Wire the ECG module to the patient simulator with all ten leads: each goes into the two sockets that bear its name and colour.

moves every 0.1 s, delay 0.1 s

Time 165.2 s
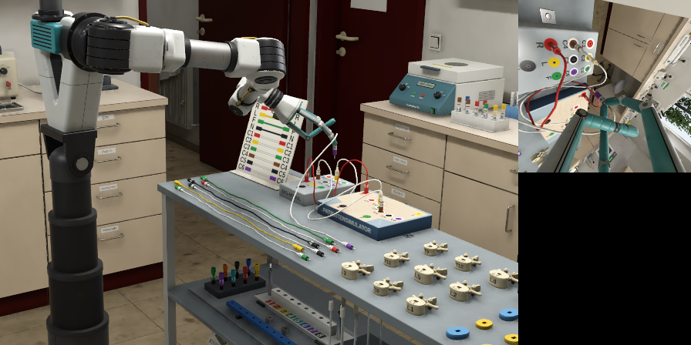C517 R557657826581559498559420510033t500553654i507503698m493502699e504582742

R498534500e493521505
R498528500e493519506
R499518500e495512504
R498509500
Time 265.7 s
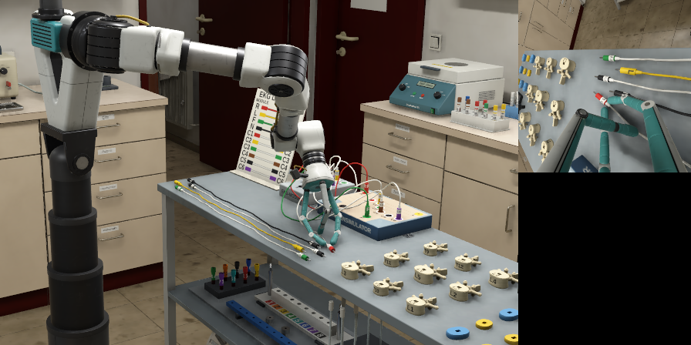C517 R548694724516579441479561576040t500553654i511507700m488507699e514581696

hold
Ri500502500
Ri501505501m499504502
Ri501507502m498506503
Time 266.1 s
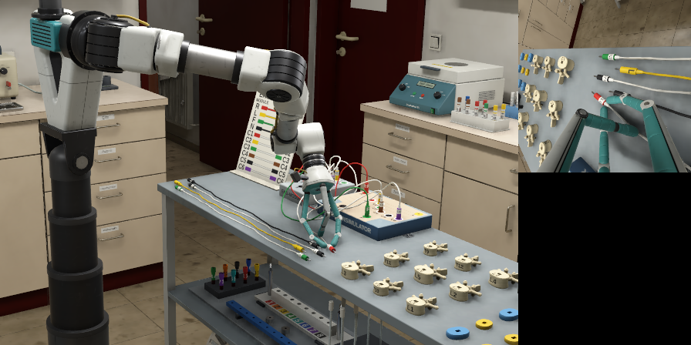C517 R548694724517579441479561576038t500553654i511504699m489505699e514583695

Ri501509502m498507503
Ri492503500m506502501
Ri483495494m516494494
Ri486495494m515494494
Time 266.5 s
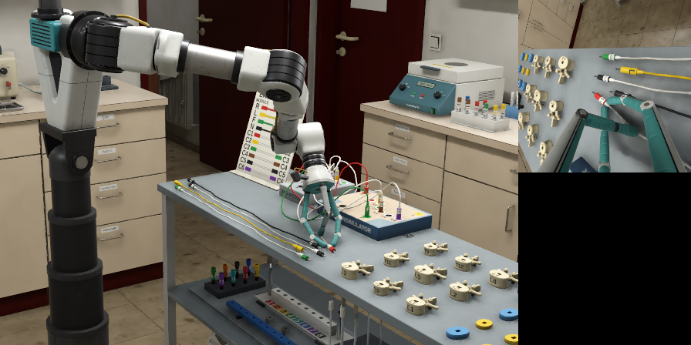C517 R548694724517579441479561576034t500553654i507505699m492504699e514583695

Ri491498496m511498495
Ri492501498m510501497
Rm510502497
Ri492501498
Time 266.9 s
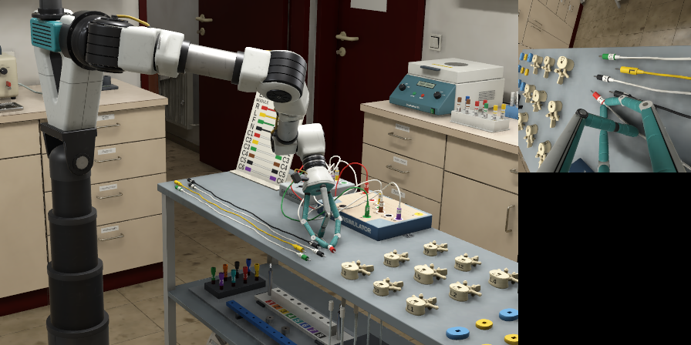C517 R548695724516579441479561576033t500553654i507503698m493502698e514583695

R498499500
hold
hold
R497486506502501500500
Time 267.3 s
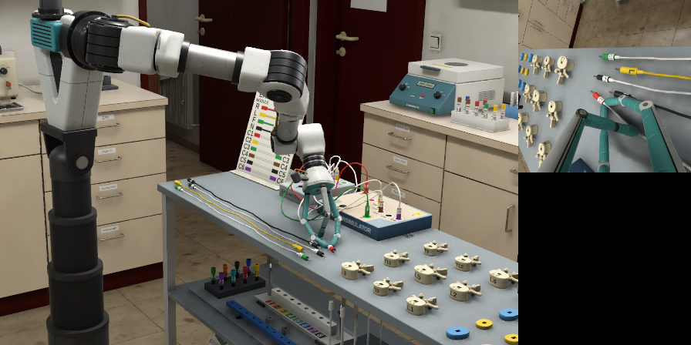C517 R548695724516579441479561576033t500553654i507503698m493502698e514583695

R495472514505502501500
R496455523510503502500
R497446529515504503500
R505443532521505503500
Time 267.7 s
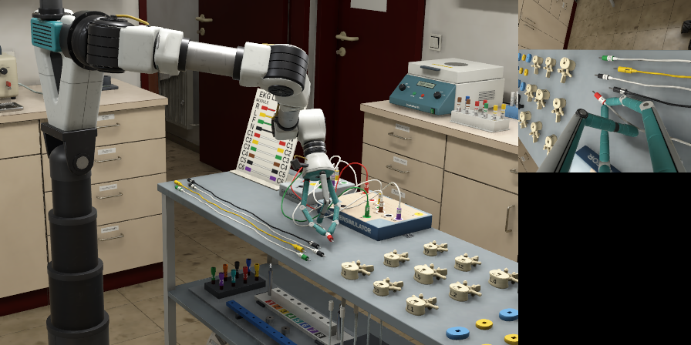C517 R547683731513585449480552583034t500553654i508505698m494504698e515576690

R513446533526506504500e498474469
R520450533529507504500
R524454533531508504500
R525457533532508503500
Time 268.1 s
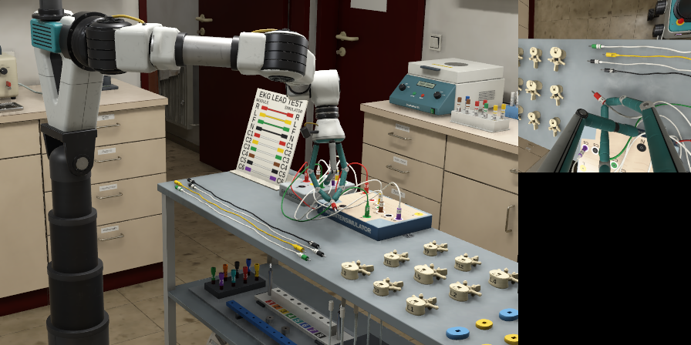C517 R552668743507597475485526595034t500553654i508505698m494504698e514569682

R526459532532508503500
R525463532532508502500
R526468533532508502500
R526476534532507501500e494505482
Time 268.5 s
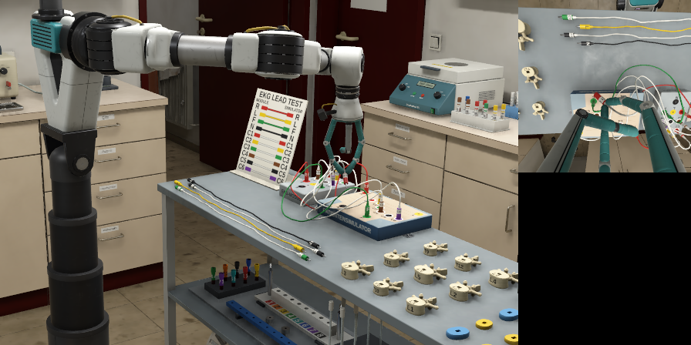C517 R562653759502598518496482598034t500553654i508505698m494504698e511567669

R527483536532507500500e495507486
R526491538532508498500
R526497539533508497500
R527502539533508497500
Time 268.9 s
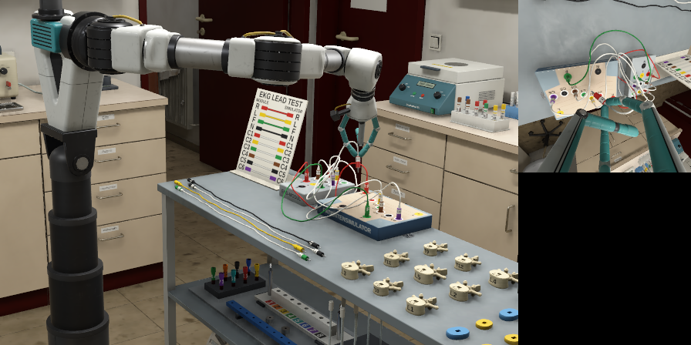C517 R572648775506584553504446584034t500553654i508505698m494504698e510571666

R526505538532508496500
R522514533527507497500
R516524526521506497500
R509532516513504498500
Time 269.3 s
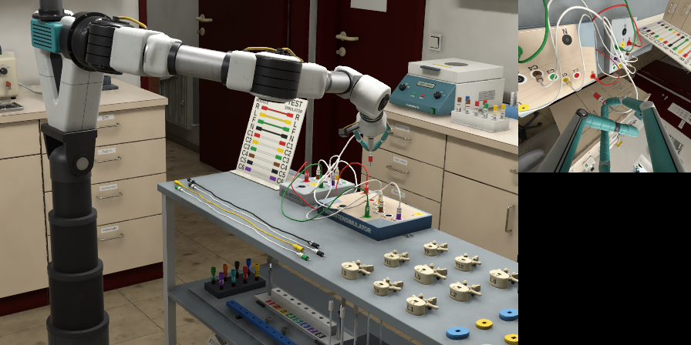C517 R582651788514562577508421561034t500553654i508505698m494504698e510581668

R502536508e500526514
R498537502e499522512
R497537500e499521513
R497534500
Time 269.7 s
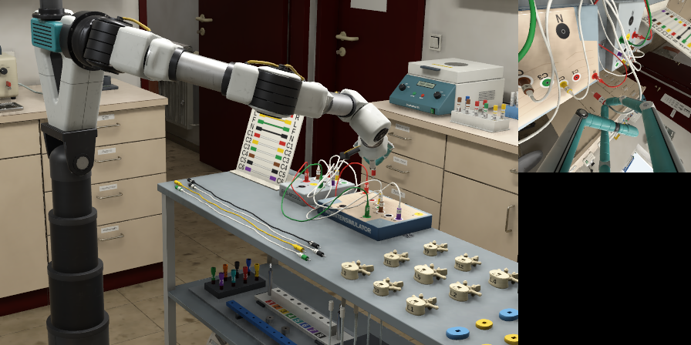C517 R583662790516557581508418557034t500553654i508505698m494504698e509587671

R498528500
R497518500
R497509500
hold
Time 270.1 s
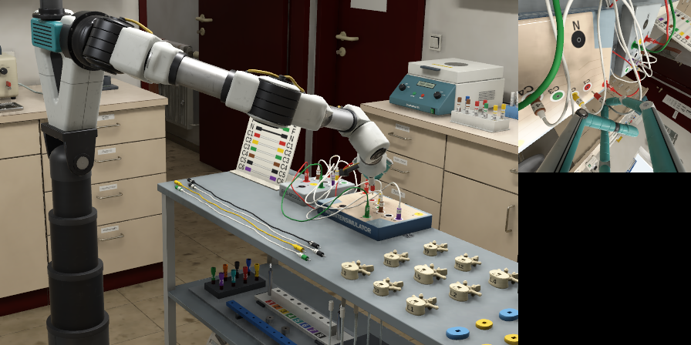C517 R583672790516557581508418557034t500553654i508505698m494504698e509593675

hold
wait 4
R498497501
hold
hold
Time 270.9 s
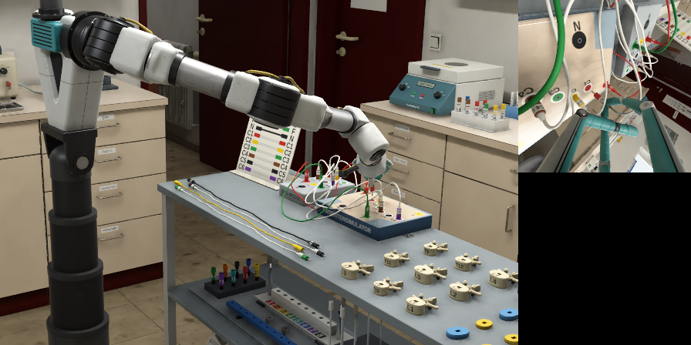C517 R583673790516557580508418557034t500553654i508505698m494504698e509593675

hold
R499501499498500502500
R499503498497500504500
R499504499
R498504499
